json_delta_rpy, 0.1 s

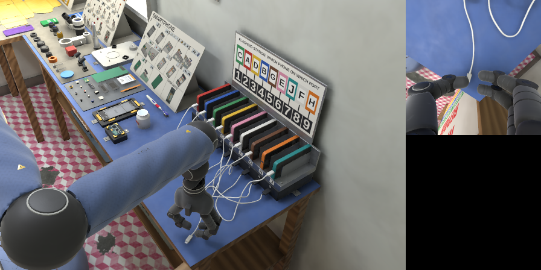R 494 -658 39, -2 -3 -100, 56 -83 1, 16, tips 0 -20 158, 15 18 160, -15 19 160. Base. Camera 107 -1206 1001, 45 60 -66, 81 -59 1

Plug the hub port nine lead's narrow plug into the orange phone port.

{"arm": {"position": {"x": -0.2, "y": 0.1, "z": -1.3}, "rotation": {"roll": -0.1, "pitch": -0.2, "yaw": -0.5}}}
